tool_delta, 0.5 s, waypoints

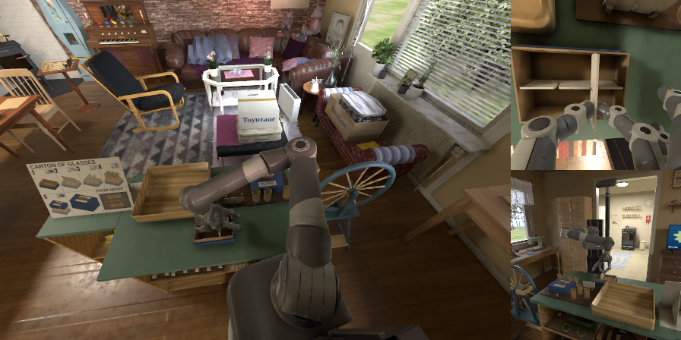R -167 807 363, 13 99 10, 98 -15 12, 0, tips 0 -13 175, 30 94 176, 0 7 177, -30 95 176. Base. Camera 912, 0 75 66, 100 0 0

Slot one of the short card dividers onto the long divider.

R499498512500500500501t500514494i500500500m500478488r500500500 B500500500
